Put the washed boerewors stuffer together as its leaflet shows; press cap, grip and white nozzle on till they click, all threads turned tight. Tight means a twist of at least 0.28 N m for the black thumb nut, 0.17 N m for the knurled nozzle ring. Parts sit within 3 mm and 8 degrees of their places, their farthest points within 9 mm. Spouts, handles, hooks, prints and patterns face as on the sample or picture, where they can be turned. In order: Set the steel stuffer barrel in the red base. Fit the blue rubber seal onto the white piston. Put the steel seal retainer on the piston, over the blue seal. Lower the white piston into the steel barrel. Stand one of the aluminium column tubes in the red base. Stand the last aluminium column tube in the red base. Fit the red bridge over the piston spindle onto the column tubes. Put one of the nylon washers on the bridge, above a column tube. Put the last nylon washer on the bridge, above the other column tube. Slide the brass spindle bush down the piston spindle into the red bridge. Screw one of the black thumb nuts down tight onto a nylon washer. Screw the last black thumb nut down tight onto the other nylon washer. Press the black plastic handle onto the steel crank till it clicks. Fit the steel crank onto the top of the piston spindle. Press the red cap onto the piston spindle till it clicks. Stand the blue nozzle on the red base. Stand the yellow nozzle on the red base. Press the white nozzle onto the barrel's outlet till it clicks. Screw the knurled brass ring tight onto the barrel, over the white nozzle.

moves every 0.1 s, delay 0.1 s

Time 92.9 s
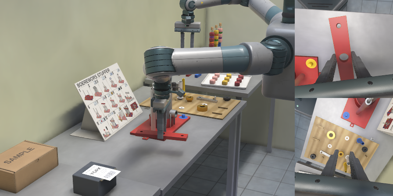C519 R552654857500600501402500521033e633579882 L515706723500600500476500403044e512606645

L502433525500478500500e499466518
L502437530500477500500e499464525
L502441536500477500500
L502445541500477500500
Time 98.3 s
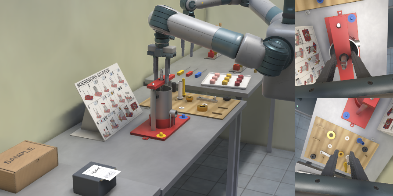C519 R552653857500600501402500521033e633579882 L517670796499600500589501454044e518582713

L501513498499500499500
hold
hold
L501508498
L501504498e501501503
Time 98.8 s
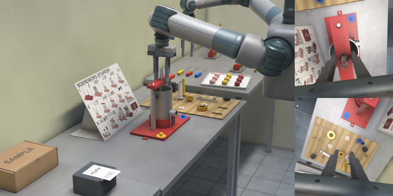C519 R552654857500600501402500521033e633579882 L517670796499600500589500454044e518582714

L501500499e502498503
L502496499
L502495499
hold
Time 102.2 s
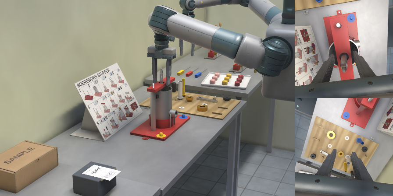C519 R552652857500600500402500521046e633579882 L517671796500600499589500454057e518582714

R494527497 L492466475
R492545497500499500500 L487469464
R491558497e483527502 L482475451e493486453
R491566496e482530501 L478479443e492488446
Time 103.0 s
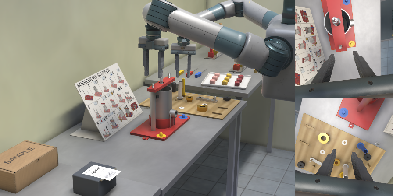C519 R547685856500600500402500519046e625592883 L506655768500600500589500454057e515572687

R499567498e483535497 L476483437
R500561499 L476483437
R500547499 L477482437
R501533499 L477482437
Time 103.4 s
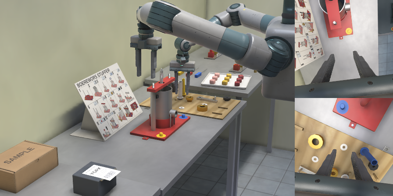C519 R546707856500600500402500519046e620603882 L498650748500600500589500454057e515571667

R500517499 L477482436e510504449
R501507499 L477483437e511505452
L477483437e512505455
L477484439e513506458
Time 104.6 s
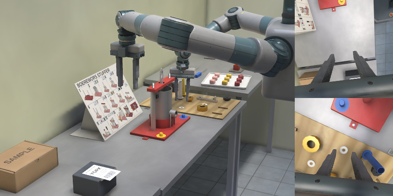C519 R546714855500600500402500519046e618608882 L481649705500600500589500454057e524579630

hold
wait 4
L502499501
hold
hold
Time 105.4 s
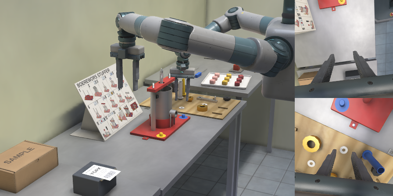C519 R546714855500600500402500519046e618608882 L481650705500600500589500454057e523580630

hold
hold
R501506500
R501513500500499500500 L501499500
R501522500
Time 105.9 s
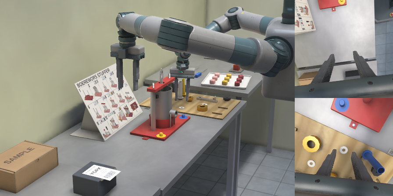C519 R546714855499600500402499519046e618608882 L481650705500600500589500454057e523580630

R501527500
R501525500500500500500
R501518500
R501510500
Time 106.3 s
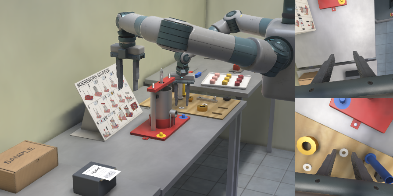C519 R546722855500600500402500518046e617613881 L481650705500600500589500454057e523580630

hold
hold
hold
R501499500500500500460
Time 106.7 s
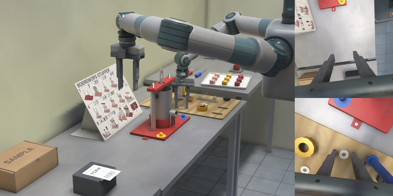C519 R546725855500600500402500518046e616615881 L481650705500600500589500454057e523580630

R501499500500500500460
R501499500500500500469
hold
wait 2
R501493499
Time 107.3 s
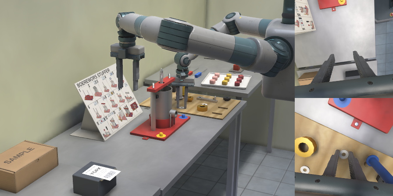C519 R546725855500600500402500518028e616615881 L481650705500600500589500454057e523580630

R501484499
R500468500
R500453499e505474502
R500441497e507466502
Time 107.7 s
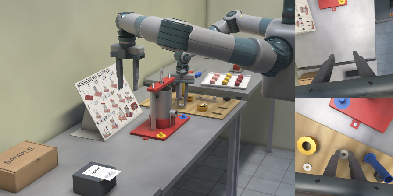C519 R546719855500600500402500518028e617613881 L481650705500600500589500454057e523580630

R499433494
R497430489
R494429485
R491431479
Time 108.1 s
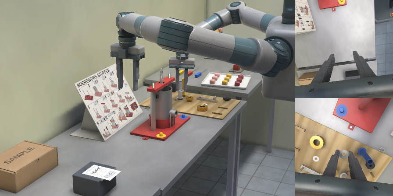C519 R545697853499600500402499518028e620601882 L481650705500600500589500454057e523580630

R489433474e488465487
R486437468
R483441462
R480446457500501500500
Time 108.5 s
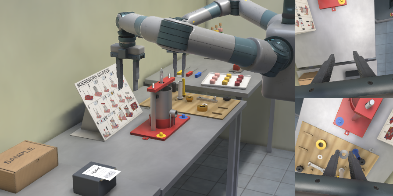C519 R541675845500600500402500518028e618589879 L481650705500600500589500454057e523580630

R478451452
R476456449
R475461446e462477464
R474466442e461479461
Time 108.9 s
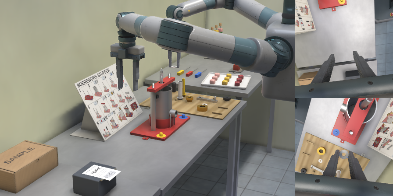C519 R533659829500600500402500519028e609580870 L481650705500600500589500454057e523580630

R473470441e460481457
R472473439500501500500
R471475439
R471475439
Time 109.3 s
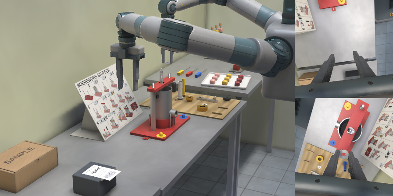C519 R523650809501600501402500520028e596573857 L481650705500600500589500454057e523580630

R472477439
R473483441e466495448
R475493444e468500450
R479508453e472508458
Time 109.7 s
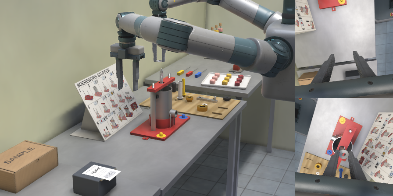C519 R513643789501600501402501520028e584570840 L481650705500600500589500454057e523580630

R483523463e476516468
R489538476499501501500
R494546485
R498542493
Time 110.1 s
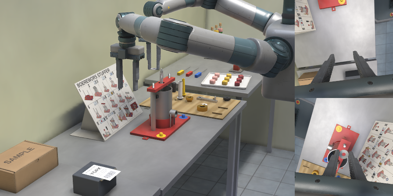C519 R507651777501600501402501521028e576573828 L481650705500600500589500454057e523580630

R500532497
R501517499
hold
hold
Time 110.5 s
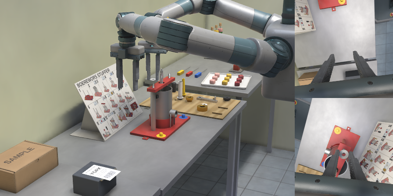C519 R507662776500600500402500521028e573580828 L481650705500600500589500454057e523580630

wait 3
R502499501
R502499502
hold
hold
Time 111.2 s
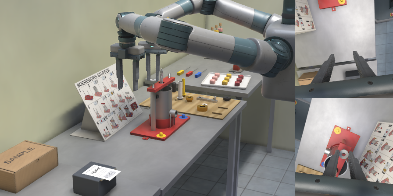C519 R507662776500600500402500521028e573580828 L481650705500600500589500454057e523580630

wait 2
R502500500
R502501500
R502503500
R502504500
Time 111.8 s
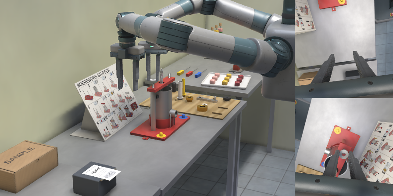C519 R507662776500600500402500521028e573580829 L481650705500600500589500454057e523580630

R502505500
R502506500
R502506500
R501506501
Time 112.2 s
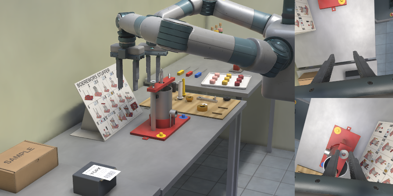C519 R507664776500600500402500521028e573581829 L481650705500600500589500454057e523580630

R501506501
R501506501
R502506500
R502506500
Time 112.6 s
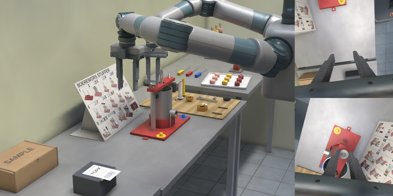C519 R507666776500600500402500521028e573582829 L481650705500600500589500454057e523580630

R502506501
R502506501
R501505501
R501505500
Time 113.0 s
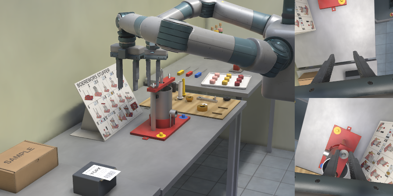C519 R507669776500600500402500521028e572583829 L481650705500600500589500454057e523580630

R501504500
R502504500
hold
hold
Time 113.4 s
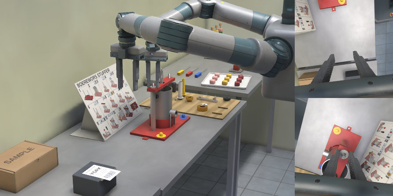C519 R507670776500600500402500521028e572585829 L481650705500600500589500454057e523580630

hold
hold
R501499501500500500512
hold
hold
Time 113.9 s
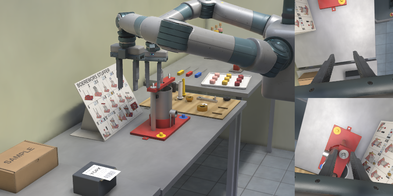C519 R507671776500600500402500521040e572585829 L481650705500600500589500454057e523580630

hold
R502499500
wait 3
R502493500
R502485501
R502470501
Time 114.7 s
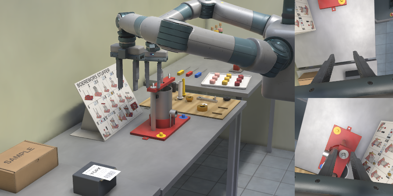C519 R507670776500600500402500521040e572585829 L481650705500600500589500454057e523580630

R503457503e506478497
R507447508e511471501
R512443513500499500506
R518450522
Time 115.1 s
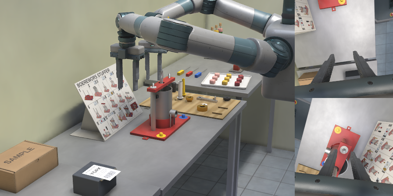C519 R508659777500600500402500521040e574578829 L481650705500600500589500454057e523580630

R524461530
R532478540
R537491547
R541504551
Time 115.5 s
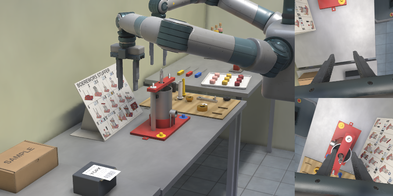C519 R514645785500600500402500520046e582570837 L481650705500600500589500454057e523580630

R542514552e536504548
R542520552
R541522552
R542523552
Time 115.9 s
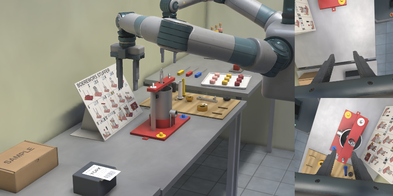C519 R527648802500600500402500520046e595570854 L481650705500600500589500454057e523580630

R542524552500499500500
R542524552e543516538
R542524551
R541523551
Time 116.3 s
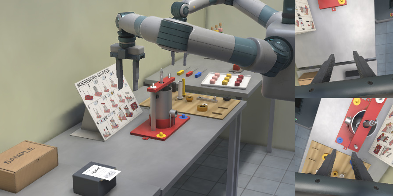C519 R541656820499600500402500519046e610575869 L481650705500600500589500454057e523580630

R541523551
R541523552e548520529
R541523552e549520526
R541525551e550520523
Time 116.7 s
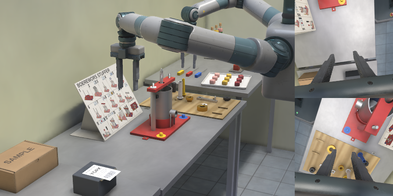C519 R554664837499600500402499519046e626581880 L481650705500600500589500454057e523580630

R541528549
R538533547501499499500
R536539543
R531547538
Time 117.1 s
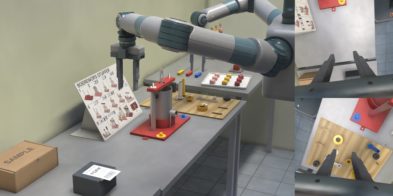C519 R567673853499600500402500519046e644588888 L481650705500600500589500454057e523580630

R527553533e525528509
R521558525e514527506
R516562519e505525504
R510561511
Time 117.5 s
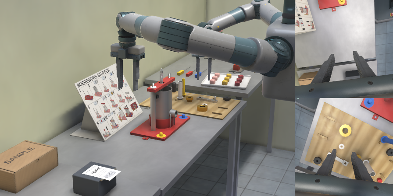C519 R576690865500600500402500518046e653598891 L481649705500600500589500454057e523580630

R506556506
R503544502
R502530500500500501500
R501516500
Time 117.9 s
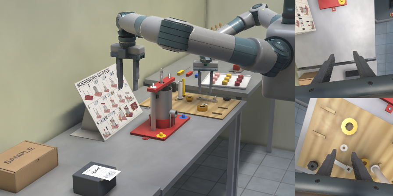C519 R578709868501600500402501518046e652606892 L481650705500600500589500454057e523580630

hold
hold
hold
hold
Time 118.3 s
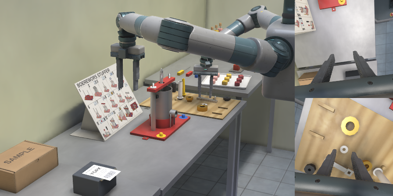C519 R578714868500600500402500518046e651608892 L481650705500600500589500454057e523580630

hold
hold
R500499498
hold
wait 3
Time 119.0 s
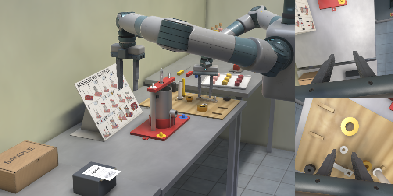C519 R578714868500600500402500518046e651608892 L481650705500600500589500454057e523580630

R501505499
R501513499
R500522499
R500527500
R501524500e493516498
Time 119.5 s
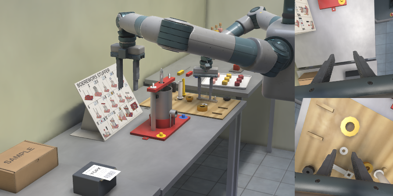C519 R578717868500600500402500518046e650610891 L481650705500600500589500454057e523580630

R501518500e496516499
R501510500e499511500
Le499499503
hold
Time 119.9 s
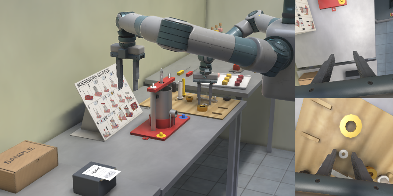C519 R578724868500600500402500518046e648614891 L481649705500600500589500454057e523580630

hold
R501500499
R501500499500500500460
R501499499500500500460
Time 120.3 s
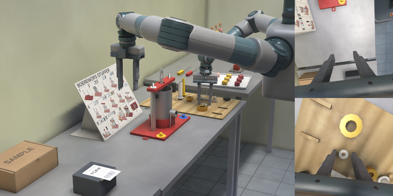C519 R578725868500600500402500518046e648614891 L481650705500600500589500454057e523579631

R500499500500500500463
hold
hold
R501499499
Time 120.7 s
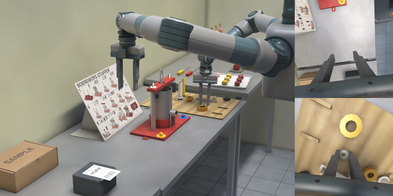C519 R578725868500600500402500518027e648614891 L481650705500600500589500454057e523579631

hold
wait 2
R501493500
R501484500
R499467498
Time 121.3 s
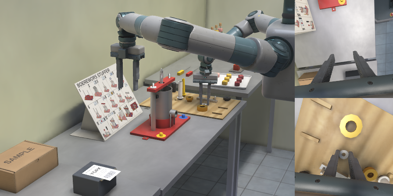C519 R578724868500600500402500518027e648614891 L481650705500600500589500454057e523580631

R497453496
R492441490
R487436485
R479437477
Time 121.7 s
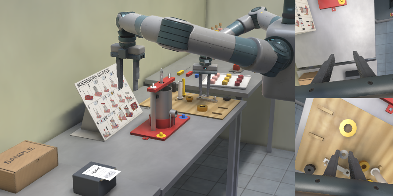C519 R576709866500600500402500518027e651609892 L481649705500600500589500454057e523579630

R473441471e472473493
R467447464e460472489
R463452460e454473486
R461456458500501500500e451475483
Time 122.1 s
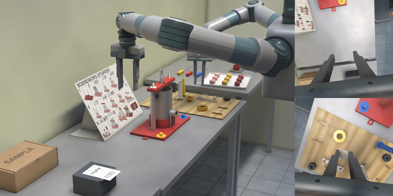C519 R567690857500600500402500518027e644600890 L481650705500600500589500454057e523579631

R459457457e448476479
R459458456e450475477
R459458456
R459458456
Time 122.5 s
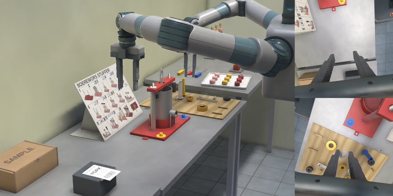C519 R553676843500600500402500519027e628592884 L481650705500600500589500454057e523579631

R459459456
R459459456500501500500
R460460457
R464466461e460480465
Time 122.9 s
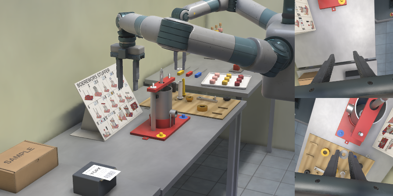C519 R539662828501600500402500520027e613584874 L481650705500600500589500454057e523579630

R469475466e466486469
R477492475
R484508483
R492519491
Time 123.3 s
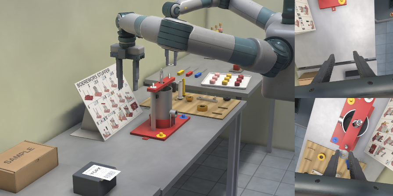C519 R529656817501600501402501520027e601579864 L481650705500600500589500454057e523579630

R497520496
R500514499
hold
hold
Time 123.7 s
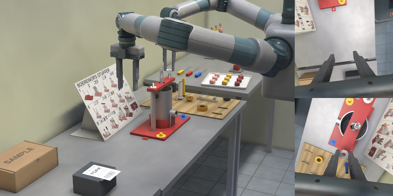C519 R527662816500600500402500520027e597582862 L481650705500600500589500454057e523579630

hold
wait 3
R502500502
hold
hold
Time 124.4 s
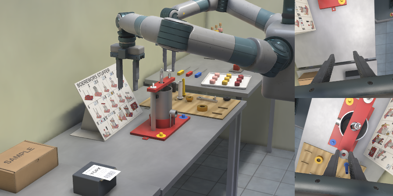C519 R527662816500600500402500520027e597582862 L481650705500600500589500454057e523579630

hold
R502499500
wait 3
R502501501
R502503501
R502505500
